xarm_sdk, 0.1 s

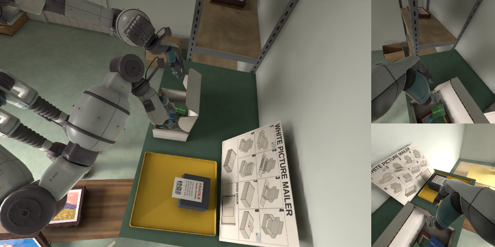R 752 -55 1062, 48 39 -79, 31 -92 -26, 20, tips 21 30 153, 22 86 155, 9 55 93. L 740 184 1062, 55 -33 -77, -16 -94 29, 20, tips 21 -30 154, 22 -87 155, 9 -55 93. Base. Camera 776 -448 1692, 3 51 -86, 98 14 12
right.set_servo_cartesian([752.4, -54.5, 1062.0, -161.6, -34.1, 8.0])
right.set_gripper_position(145)
right.move_thumb(21.4, 29.6, 153.0)
right.move_index(22.4, 86.2, 154.7)
right.move_middle(8.5, 54.6, 93.0)
left.set_servo_cartesian([739.7, 183.5, 1062.2, 159.4, -34.7, 2.1])
left.set_gripper_position(145)
left.move_thumb(21.1, -29.8, 153.6)
left.move_index(22.2, -86.6, 155.2)
left.move_middle(8.7, -54.5, 93.1)
base.move(0.0, 0.0, 0.0)

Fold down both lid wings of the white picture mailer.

right.set_servo_cartesian([768.2, -52.7, 1057.0, -161.6, -34.1, 8.0])
right.set_gripper_position(125)
right.move_thumb(21.4, 32.1, 153.0)
right.move_index(22.9, 82.7, 154.7)
right.move_middle(8.4, 54.4, 93.6)
left.set_servo_cartesian([755.5, 185.3, 1057.8, 159.4, -34.7, 2.1])
left.set_gripper_position(106)
left.move_thumb(21.2, -34.3, 153.6)
left.move_index(22.7, -81.1, 155.2)
left.move_middle(8.6, -53.8, 92.8)
base.move(0.1, 0.1, 0.0)
